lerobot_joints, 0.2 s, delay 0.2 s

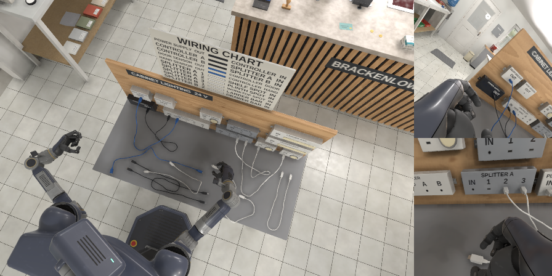R joints 13 12 14 90 40 -71 -4, 525 -235 44, 15 62 -77, 97 -22 0, 18, tips 15 23 124, 15 70 125, 6 43 74, -10 40 66, -21 39 59. L joints 89 30 -30 71 99 -94 1, 400 443 180, 33 -93 -14, -94 -34 0, 25, tips 16 -19 107, 17 -74 108, 6 -44 74, -10 -40 66, -21 -39 60. Torso joints 669. Base. Camera 250 -273 1402, 30 10 -95, 33 -94 0
{"right_j1.pos": 13.1, "right_j2.pos": 12.1, "right_j3.pos": 14.3, "right_j4.pos": 90.2, "right_j5.pos": 40.2, "right_j6.pos": -71.5, "right_j7.pos": -3.7, "right_grip.pos": 19, "right_thumb_x.pos": 14.6, "right_thumb_y.pos": 23.4, "right_thumb_z.pos": 124.4, "right_index_x.pos": 15.2, "right_index_y.pos": 70.3, "right_index_z.pos": 125.1, "right_middle_x.pos": 6.1, "right_middle_y.pos": 43.1, "right_middle_z.pos": 73.7, "right_ring_x.pos": -9.5, "right_ring_y.pos": 40.0, "right_ring_z.pos": 66.3, "right_little_x.pos": -21.2, "right_little_y.pos": 39.0, "right_little_z.pos": 59.2, "left_j1.pos": 89.3, "left_j2.pos": 29.7, "left_j3.pos": -30.5, "left_j4.pos": 70.8, "left_j5.pos": 98.8, "left_j6.pos": -94.2, "left_j7.pos": 1.4, "left_grip.pos": 26, "left_thumb_x.pos": 16.1, "left_thumb_y.pos": -19.1, "left_thumb_z.pos": 106.6, "left_index_x.pos": 16.7, "left_index_y.pos": -74.0, "left_index_z.pos": 107.8, "left_middle_x.pos": 6.4, "left_middle_y.pos": -43.7, "left_middle_z.pos": 74.4, "left_ring_x.pos": -9.9, "left_ring_y.pos": -40.1, "left_ring_z.pos": 66.4, "left_little_x.pos": -21.3, "left_little_y.pos": -39.1, "left_little_z.pos": 59.7, "t1.pos": 668.9, "forward.pos": 0.0, "left.pos": 0.0, "turn_left.pos": 0.0}

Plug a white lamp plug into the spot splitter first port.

{"right_j1.pos": 13.6, "right_j2.pos": 12.7, "right_j3.pos": 14.4, "right_j4.pos": 88.1, "right_j5.pos": 41.3, "right_j6.pos": -72.0, "right_j7.pos": -6.5, "right_grip.pos": 19, "right_thumb_x.pos": 14.2, "right_thumb_y.pos": 23.0, "right_thumb_z.pos": 124.1, "right_index_x.pos": 15.2, "right_index_y.pos": 70.1, "right_index_z.pos": 125.0, "right_middle_x.pos": 6.2, "right_middle_y.pos": 43.1, "right_middle_z.pos": 73.2, "right_ring_x.pos": -9.5, "right_ring_y.pos": 39.9, "right_ring_z.pos": 66.2, "right_little_x.pos": -20.9, "right_little_y.pos": 38.4, "right_little_z.pos": 58.5, "left_j1.pos": 89.3, "left_j2.pos": 29.7, "left_j3.pos": -30.5, "left_j4.pos": 70.9, "left_j5.pos": 98.8, "left_j6.pos": -94.2, "left_j7.pos": 1.4, "left_grip.pos": 26, "left_thumb_x.pos": 16.0, "left_thumb_y.pos": -19.1, "left_thumb_z.pos": 106.6, "left_index_x.pos": 16.7, "left_index_y.pos": -74.1, "left_index_z.pos": 107.9, "left_middle_x.pos": 6.4, "left_middle_y.pos": -43.7, "left_middle_z.pos": 74.5, "left_ring_x.pos": -9.8, "left_ring_y.pos": -40.2, "left_ring_z.pos": 65.9, "left_little_x.pos": -21.4, "left_little_y.pos": -39.2, "left_little_z.pos": 58.9, "t1.pos": 668.9, "forward.pos": 0.0, "left.pos": 0.0, "turn_left.pos": 0.0}
